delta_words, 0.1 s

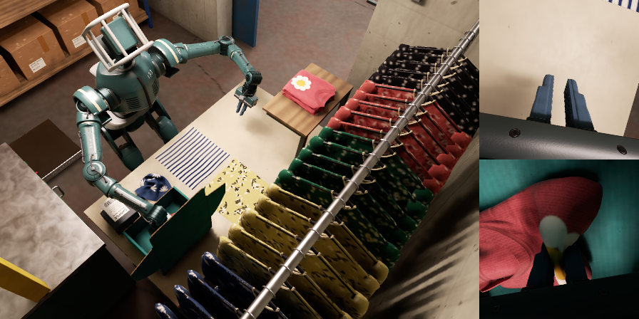R -279 1469 544, 1 100 0, -66 0 -75, 13. L 40 1378 1169, -28 94 -20, -75 -9 66, 15. Base. Camera 1501, 2 84 54, 100 -3 0

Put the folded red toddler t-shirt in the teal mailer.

R down 3 tipaway 0 close 7 L right 0 B500500500
